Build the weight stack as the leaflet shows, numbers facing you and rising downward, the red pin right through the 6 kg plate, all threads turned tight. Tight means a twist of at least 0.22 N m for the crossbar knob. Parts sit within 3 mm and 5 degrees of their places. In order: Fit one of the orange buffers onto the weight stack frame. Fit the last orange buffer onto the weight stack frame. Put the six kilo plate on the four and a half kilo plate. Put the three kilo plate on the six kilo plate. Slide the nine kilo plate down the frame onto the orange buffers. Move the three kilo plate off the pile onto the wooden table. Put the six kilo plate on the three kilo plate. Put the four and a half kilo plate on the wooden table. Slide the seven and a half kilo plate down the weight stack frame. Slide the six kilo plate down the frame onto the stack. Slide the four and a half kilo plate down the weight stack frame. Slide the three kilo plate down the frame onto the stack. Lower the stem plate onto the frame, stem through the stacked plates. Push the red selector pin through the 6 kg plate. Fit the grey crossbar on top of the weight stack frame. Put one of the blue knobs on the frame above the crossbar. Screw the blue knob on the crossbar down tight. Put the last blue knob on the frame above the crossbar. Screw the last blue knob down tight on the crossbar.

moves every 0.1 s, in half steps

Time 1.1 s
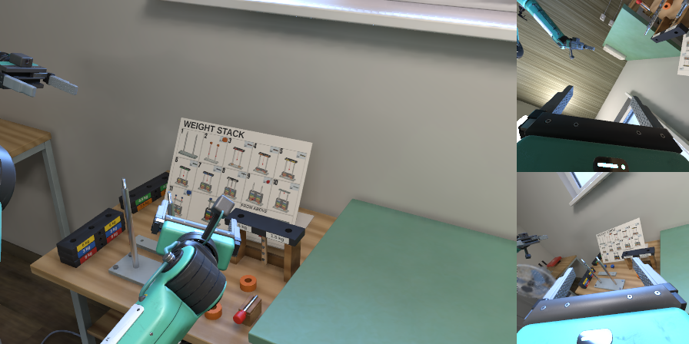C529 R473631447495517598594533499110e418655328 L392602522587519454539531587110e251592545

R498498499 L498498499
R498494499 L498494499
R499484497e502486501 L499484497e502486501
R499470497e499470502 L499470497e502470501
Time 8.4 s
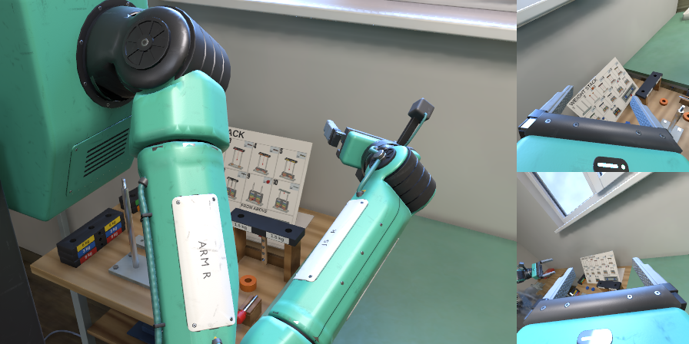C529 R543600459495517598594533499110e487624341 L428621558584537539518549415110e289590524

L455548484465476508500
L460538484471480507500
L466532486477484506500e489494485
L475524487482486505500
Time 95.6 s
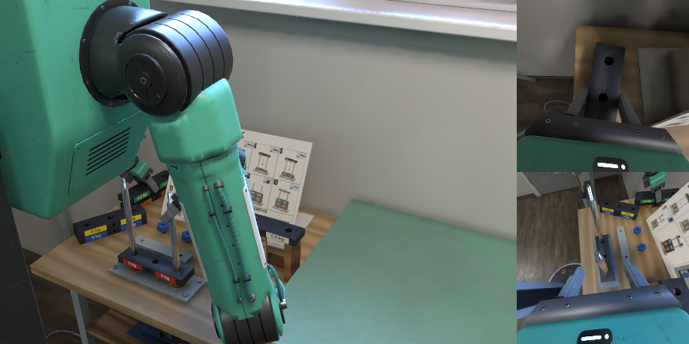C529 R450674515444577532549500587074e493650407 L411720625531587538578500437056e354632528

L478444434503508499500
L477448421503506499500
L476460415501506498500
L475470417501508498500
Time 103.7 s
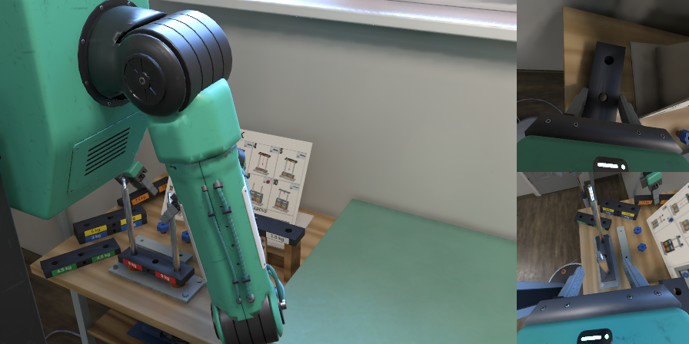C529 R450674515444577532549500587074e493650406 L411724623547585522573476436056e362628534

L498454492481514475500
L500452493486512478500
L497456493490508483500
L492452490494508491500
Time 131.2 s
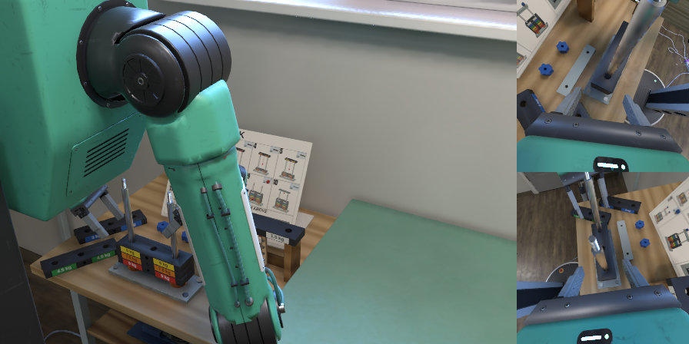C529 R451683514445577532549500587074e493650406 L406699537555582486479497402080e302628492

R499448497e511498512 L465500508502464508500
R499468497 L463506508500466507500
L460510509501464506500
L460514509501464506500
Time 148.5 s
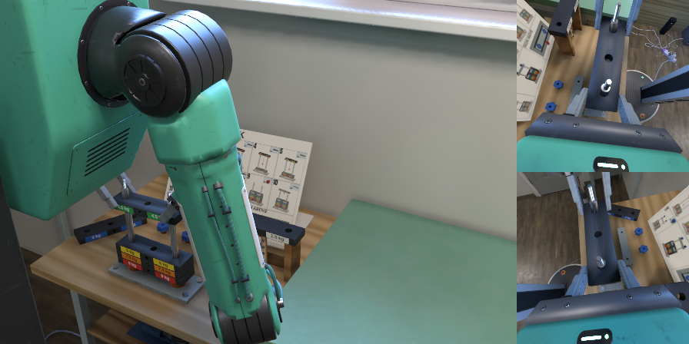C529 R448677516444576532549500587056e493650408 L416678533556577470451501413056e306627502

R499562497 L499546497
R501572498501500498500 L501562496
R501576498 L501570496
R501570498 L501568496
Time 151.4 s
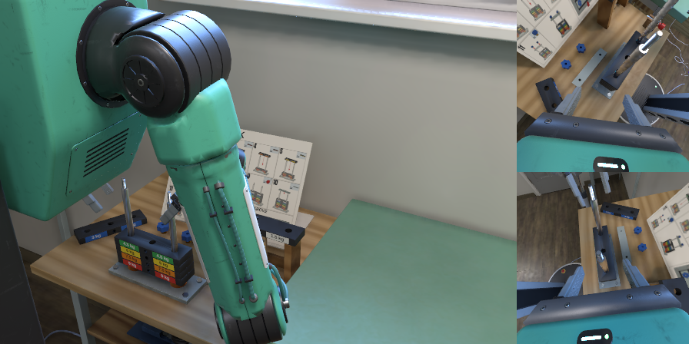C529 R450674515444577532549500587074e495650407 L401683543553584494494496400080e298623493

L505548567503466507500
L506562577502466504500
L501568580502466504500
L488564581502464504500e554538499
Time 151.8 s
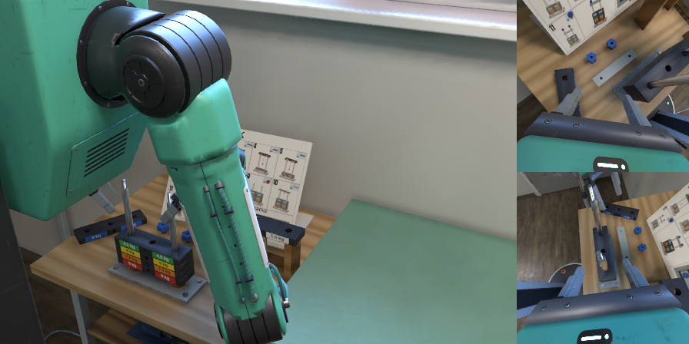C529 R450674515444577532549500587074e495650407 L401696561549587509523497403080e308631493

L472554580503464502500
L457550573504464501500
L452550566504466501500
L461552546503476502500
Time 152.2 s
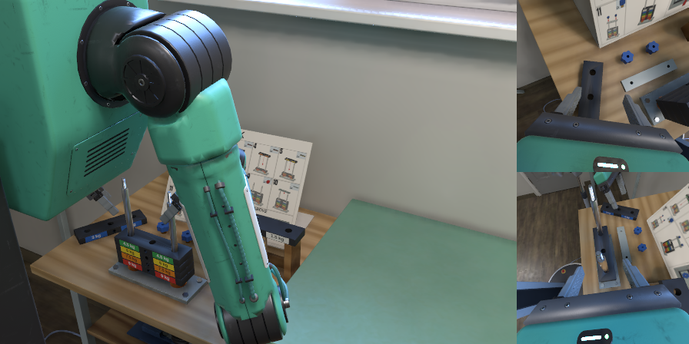C529 R450674515444577532549500587074e495650407 L394708577544587523548499412080e315636493

L480550522502488501500
L495534504
L501514496502500501500
hold
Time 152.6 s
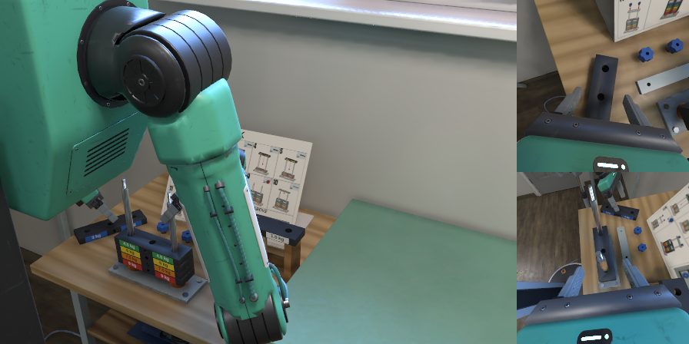C529 R450674515444577532549500587074e495650407 L391716580543587526552500415080e318638493

hold
hold
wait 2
L500498500
hold
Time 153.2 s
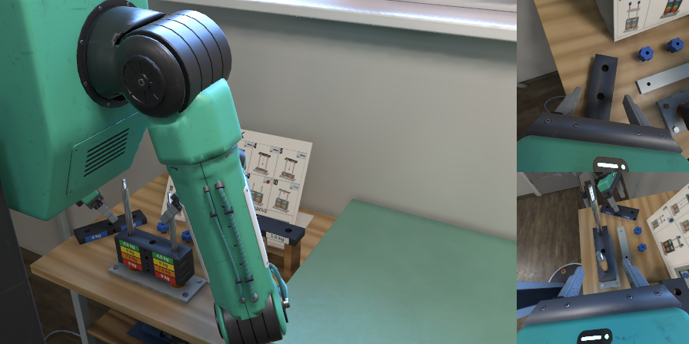C529 R450674515444577532549500587074e495650407 L391716580542587526552500415080e318638493

hold
hold
L501516498500500500496
L503534499
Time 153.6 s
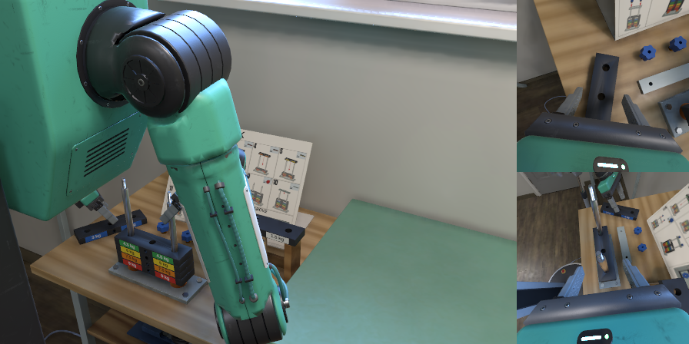C529 R450674515444577532549500587074e495650407 L391718580542587526552500415076e319638493

L503538499501500498500
L503534499
L501530498
L499526497
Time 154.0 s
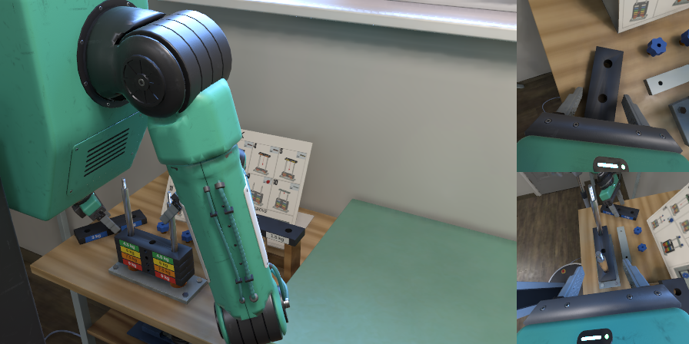C529 R450674515444577532549500587074e495650407 L391726581543586526552500415076e323640494

L499516497
hold
hold
L499496497500500500460
L499496497500500500460
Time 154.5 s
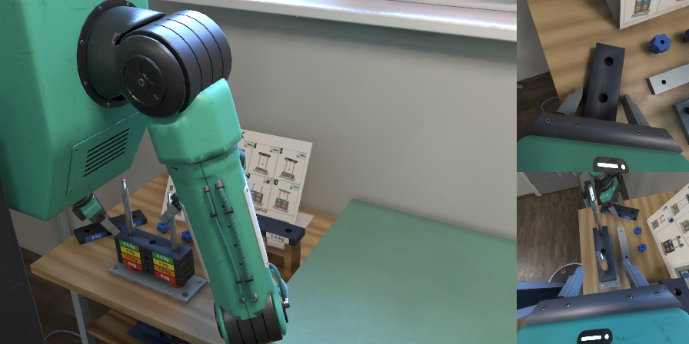C529 R450674515444577532549500587074e495650407 L391728581543587526552500415076e324640495

L501498498502500501460
L501498498
L501498498500500500460
L501498498500500500490
L501498498500500500490
L501498498500500500490
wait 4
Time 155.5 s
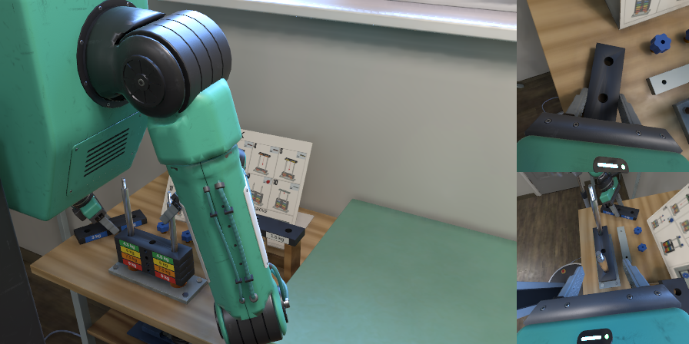C529 R450674515444577532549500587074e495650407 L391728581543587526552500415056e324640495

L499488497502500501500
L499480497506502502500
L500472500517508507500
R502498494 L500466500526512511500
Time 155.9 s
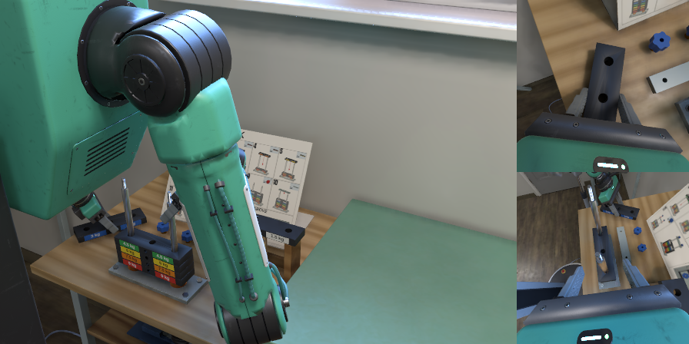C529 R450674515444577531549500587074e495650407 L391726581540586531549509413056e323640493

L499466497530514513500
L499464497533514513500
L499458497533514513500
L501460496531514512500e497506466
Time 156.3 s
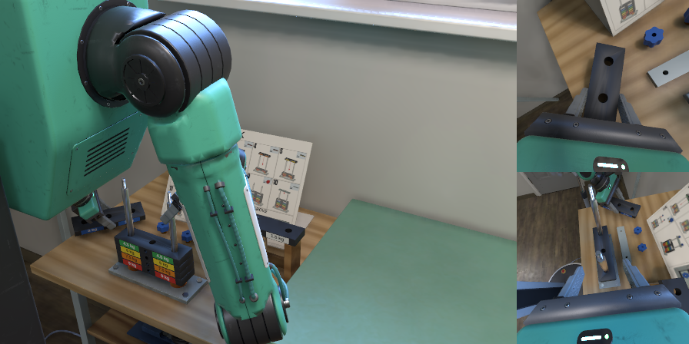C529 R450674515444577531549500587074e495650407 L390721581535582544539530413056e320640487

L502464494525512510500
L503468488517510507500
L510460482511510502500
L518454471504510501500
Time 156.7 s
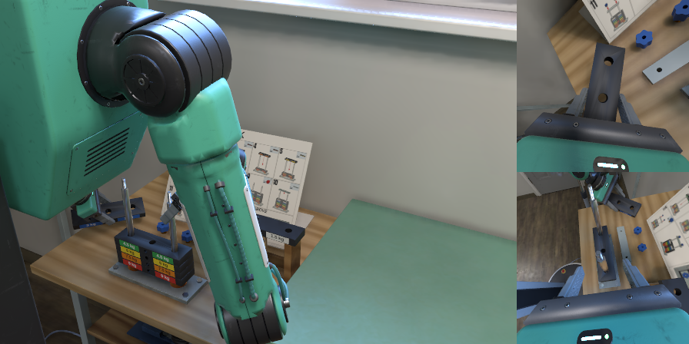C529 R450674515444577531549500587074e495649407 L392714578536578551528543414056e318640482

L525438464501510498500
L529428457501512498500
L534418451501516498500
L535414446501516498500
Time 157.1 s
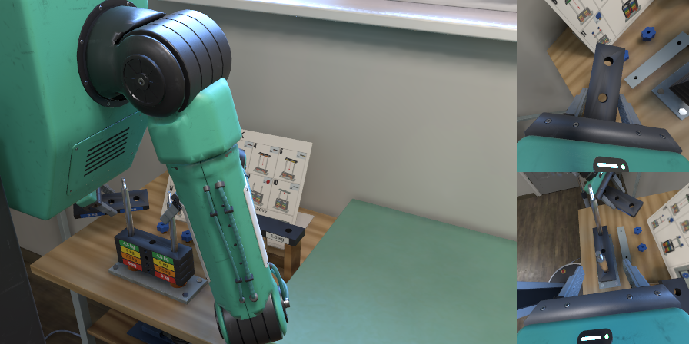C529 R450674515444577531549500587074e495649407 L398700569540578547519543412056e312637480

L537412446501518498500e478486497
L540412450501520498500e481488504
L543410455501522498500e482484519
L545408458501524498500e482480534
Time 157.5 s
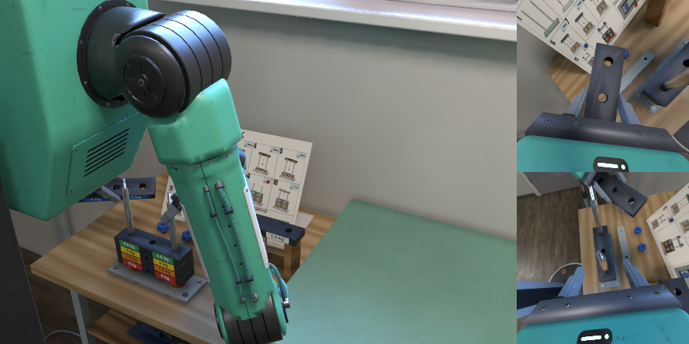C529 R450674515444577532549500587074e495650407 L407683559547579540506543410056e307634481

L551406465502528497500e487478551
L552408470502530497500e493480563
L556412468501532498500
L557414459499534497500
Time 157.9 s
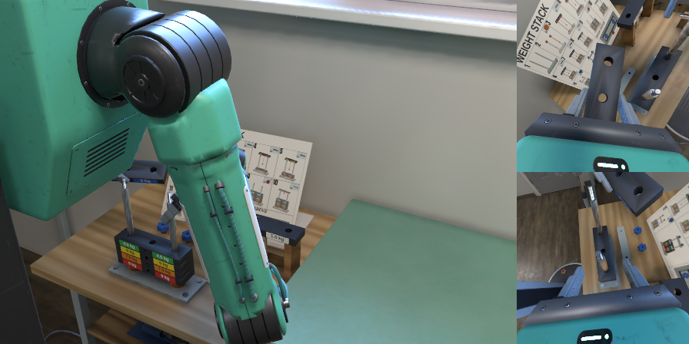C529 R450674515444577531549500587074e495650407 L418666553555578528485543411056e305630493

L555424445499532497500
L551434433499528497500
L542446432501522498500
L536454437499518497500
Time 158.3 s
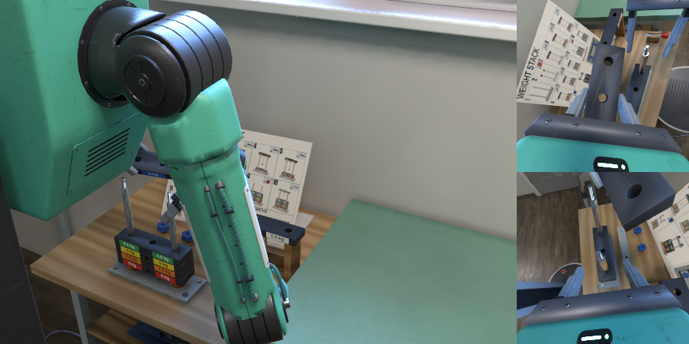C529 R450674515444577532549500587074e495650407 L428654540560578517468542415056e309629501

L527468450498514499500
L520478460496510499500e520512502
L512488469488508504500e523510509
L506496470477508509500e526506523
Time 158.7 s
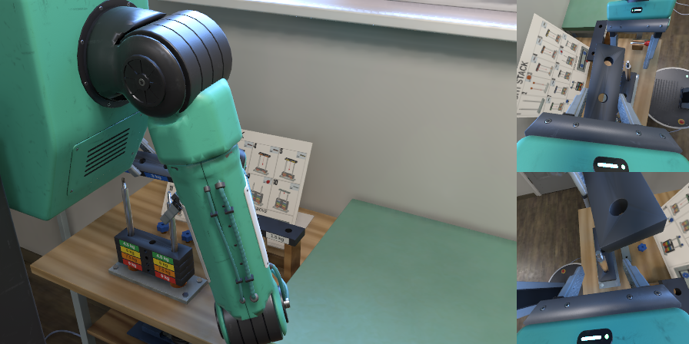C529 R450674515444577532549500587074e495650407 L432652532559581506461535415056e313631502

L503502471471506514500e529504532
L503504471470506516500e535504531
L505504472470508516500e536506529
L504502473471508514500e533506525
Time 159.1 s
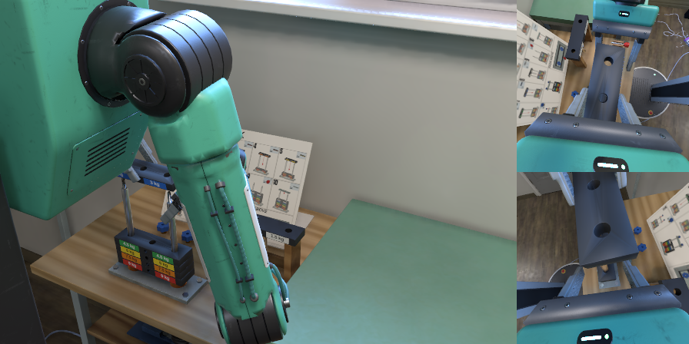C529 R450674515444577532549500587074e495649407 L433655527548586484453510412056e320632508

L501500477476504510500e526504518
L501498484485502507500e518502512
L498494492492502504500e509500508
L498492496
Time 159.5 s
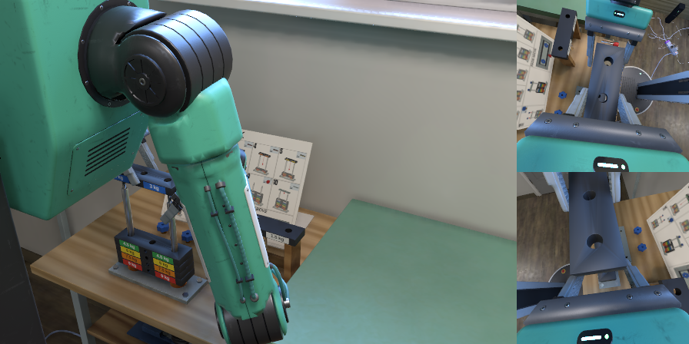C529 R450674515444577532549500587074e495649407 L433656524543587474451498413056e324633511

hold
hold
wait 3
L499492494499500497500
hold
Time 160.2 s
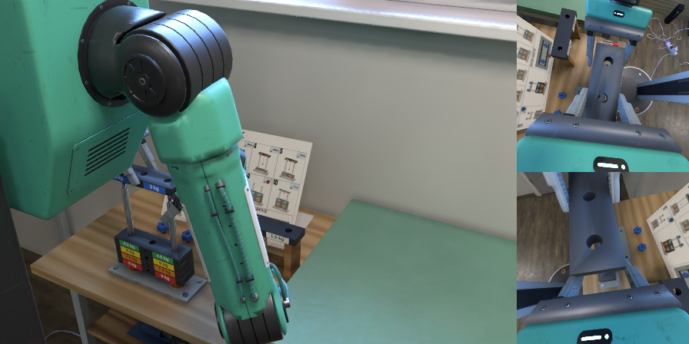C529 R450674515444577531549500587074e495649407 L433657524544586474451499413056e324633511

hold
hold
R496498499 L499496497502500501500
R492498502 L499502497
R489496502 L499510497502500501500
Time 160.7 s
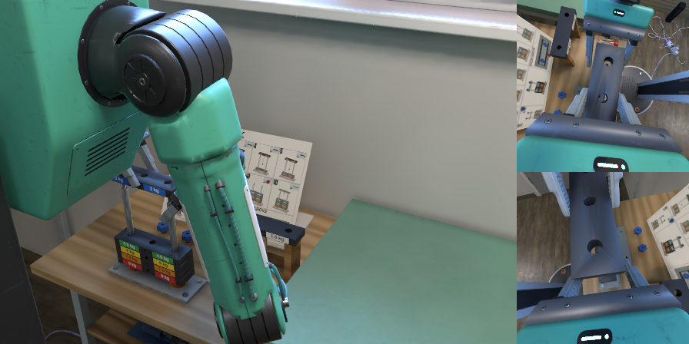C529 R449674515444577531549500587074e494649407 L433658524543587475451499413056e324634510

R489496502502502501500 L499512497502500501500
L499514497
L498514499
L498514499
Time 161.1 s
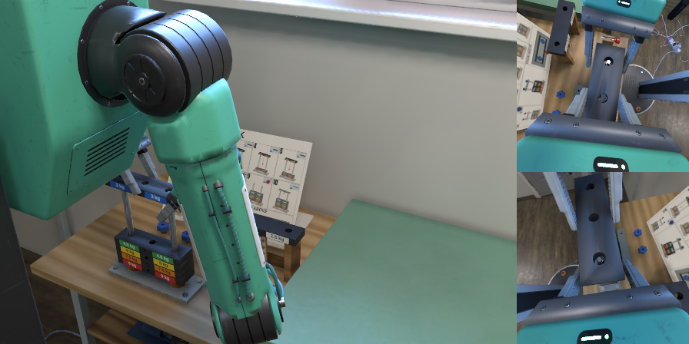C529 R448674516444576532550500587074e493650408 L433663524542587475451499413056e324634509

L499512497
L498514496
L498514496
L499514497
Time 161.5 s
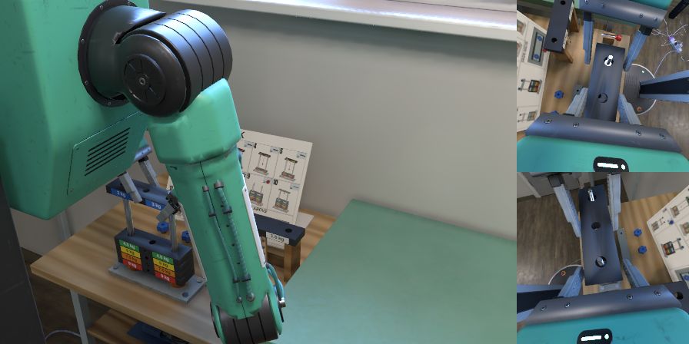C529 R448674516444576532550500587074e493650408 L433668524542587475451499413056e323635507

L499512497
L498508499
R499498497500500500460 L498504499
R499498497500500500460
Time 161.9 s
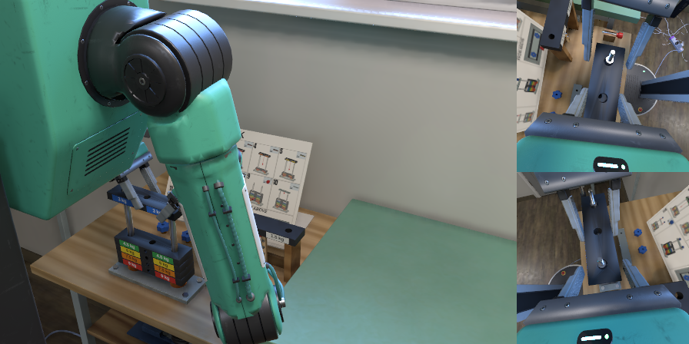C529 R448674516444576532550500587064e493650408 L433672524542587475451499413056e323635506

R499498497500500500460
R499498497500500500490 L498490499
R501498496501500498490
R501498496501500498490
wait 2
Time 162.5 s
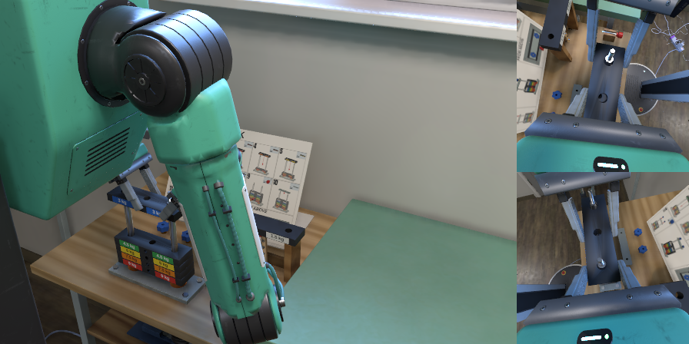C529 R448674516444577532550500587056e493650408 L433673524542587476451500413056e323635506

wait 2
L499498497
L501512498499500502514
R499496497 L499510497
hold
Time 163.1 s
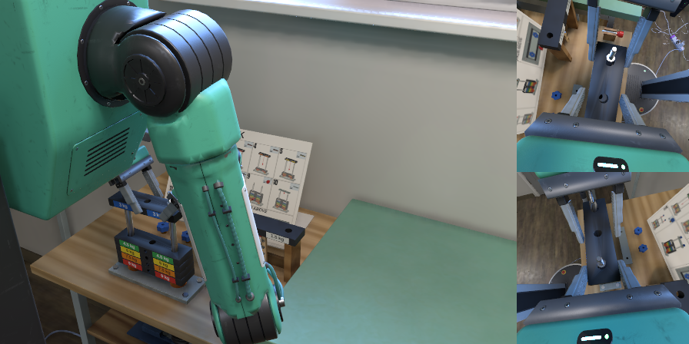C529 R448675516445577532550500587056e493650408 L434674524542587475450500413070e323635506

hold
L494500498
L473498511
L450496524499500497500
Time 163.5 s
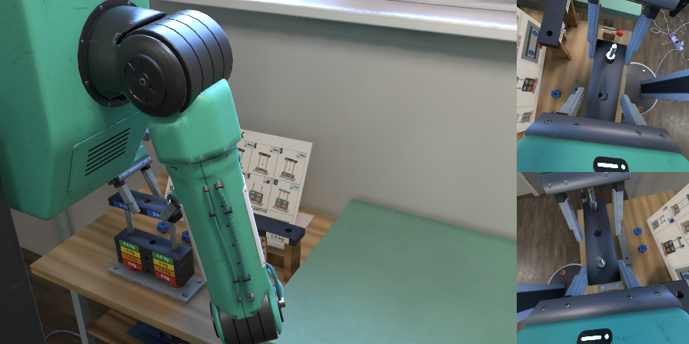C529 R448675516445577532550500587056e493650408 L432674524542587475451499413070e321634506

L441498530495500489500
L442502528491500482500e441472484
L450504524489500478500
L461506517490500479500
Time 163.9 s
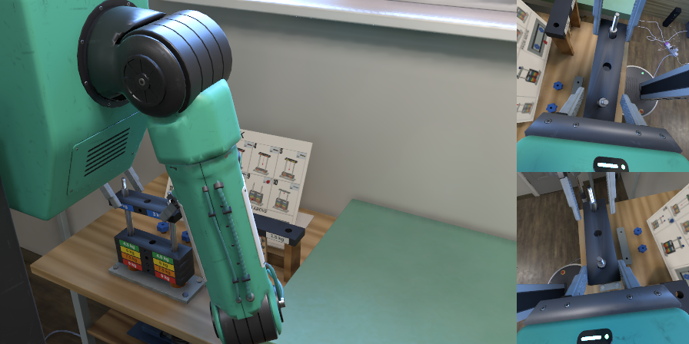C529 R448675516445577532550500587056e493650408 L419675532552580470450500413070e309628504

L480502508495498487500
hold
L499498497500500500500
L501498498500500500460
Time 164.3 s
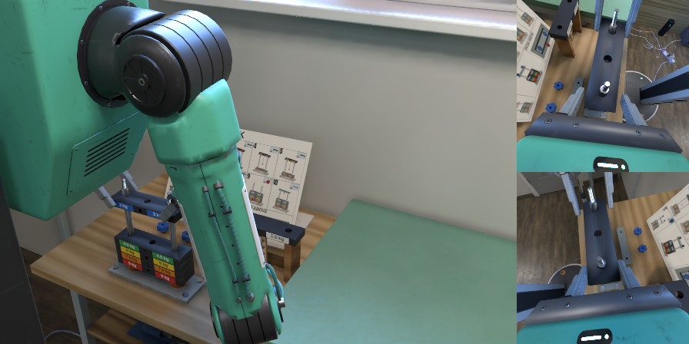C529 R448675516445577532550500587056e493650408 L417675533556576469451500413070e306626502

L499498497500500500460
L499498497500500500460
R499492497502498501500 L499498494500500500490
R499496497 L499500494499500502490
R499516497 L499512494499500502490
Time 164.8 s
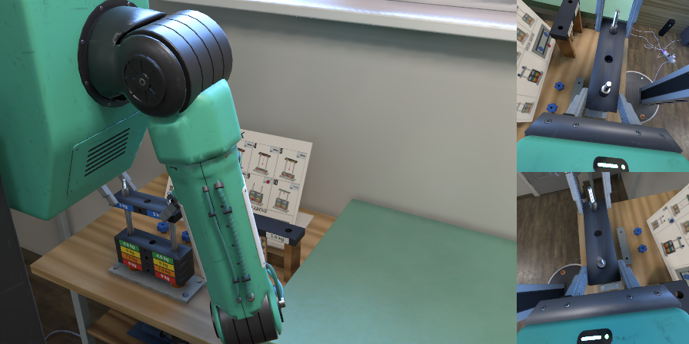C529 R448675516445577532550500587056e493650408 L417675533557576469451501413056e306626502

R499542497 L499530494
R501568498 L501554496
R501580498 L501568496
R499572497 L501564496
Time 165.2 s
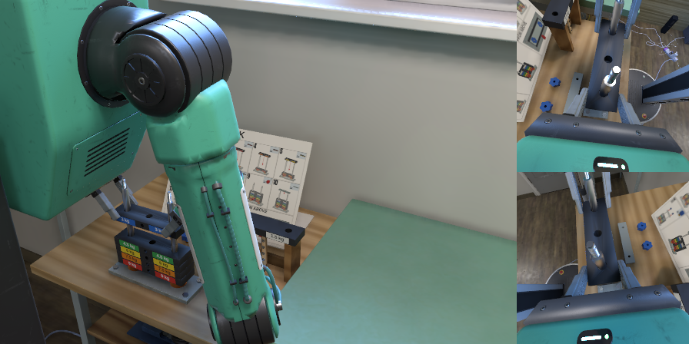C529 R448688516443576531549500587056e492650406 L416687533556577469451500413056e309629500

R499554497 L501550496
R501536498 L501534496
R501526498 L501522496
R501522498 L501518496
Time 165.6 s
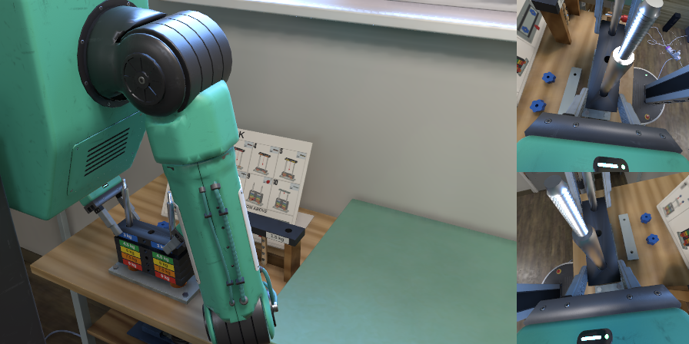C529 R448698516443576531549500587056e490650406 L416697533556577469452500412056e311632498

R501520498 L501518496500502500500
R501510498 L501510496
hold
hold
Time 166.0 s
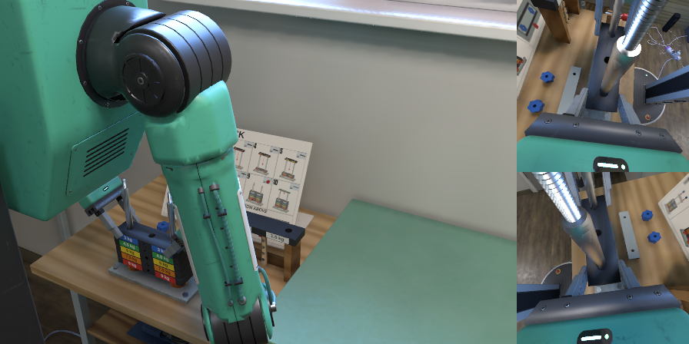C529 R448701516443576531549501587056e490650407 L416699533557576469451500413056e312632498

R501504498501502498518 L501510496500502500518
hold
hold
L501496498502500501500
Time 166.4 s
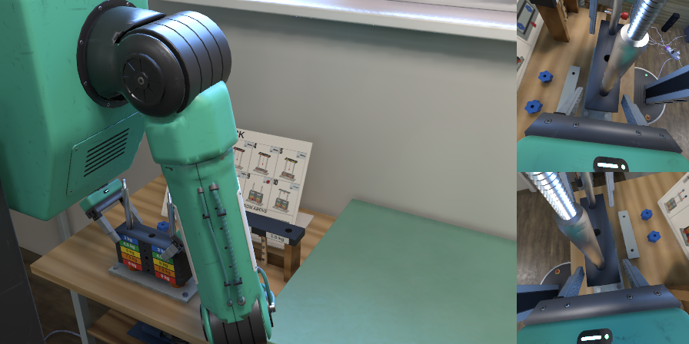C529 R448701516444576532550500587074e489651406 L417700533557576468451500413074e313633498

R507482493 L496480499
R518456488e525496493 L488456504
R541440489500498500506 L493430503500500500506
R567436498 L511408495e484484513
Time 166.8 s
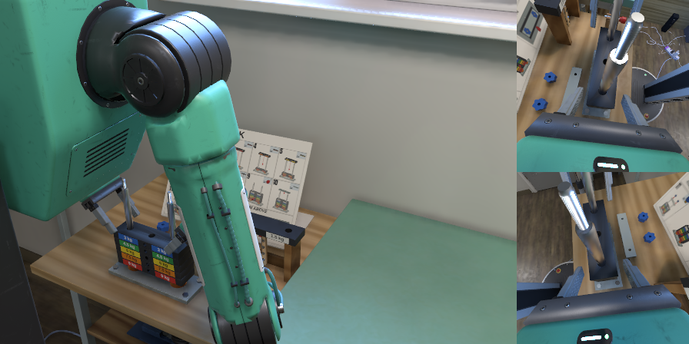C529 R452694515444577532549500587080e494650405 L415692534556576469451500413074e309630500

R590438506 L525396488e494488515
R600448510 L530394484
R604456515 L537396484
R604464518 L543400486500500500500
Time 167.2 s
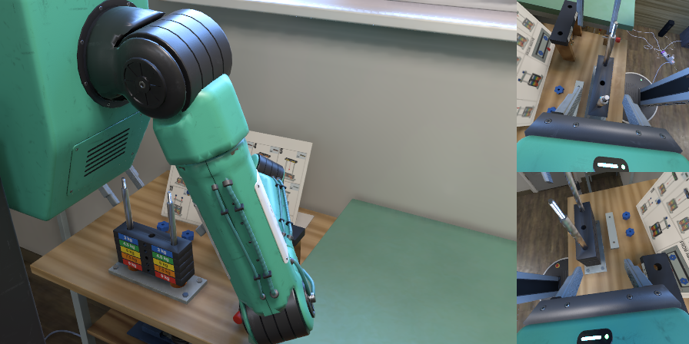C529 R473682517444576532549500587080e506646407 L421670531556577469451500413080e309627504

R607472520 L556412492
R609478521 L575430500
R609488521 L593462510
R609498521 L600498520e603536530
